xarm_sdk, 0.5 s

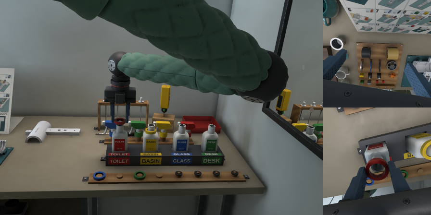R 670 -267 974, 0 0 -100, 19 -98 0, 41. L 717 569 1107, 0 0 -100, 0 -100 0, 110. Base. Camera -258 -467 1383, 93 5 -35, 8 -99 7
right.set_servo_cartesian([669.8, -267.2, 974.0, 180.0, -0.1, 10.9])
right.set_gripper_position(315)
left.set_servo_cartesian([716.6, 569.4, 1106.9, 179.9, 0.2, 0.0])
left.set_gripper_position(850)
base.move(0.0, 0.0, 0.0)

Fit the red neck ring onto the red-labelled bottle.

right.set_servo_cartesian([669.3, -267.7, 942.2, 180.0, -0.1, 10.9])
right.set_gripper_position(240)
left.set_servo_cartesian([716.5, 569.4, 1107.0, 179.9, 0.2, 0.0])
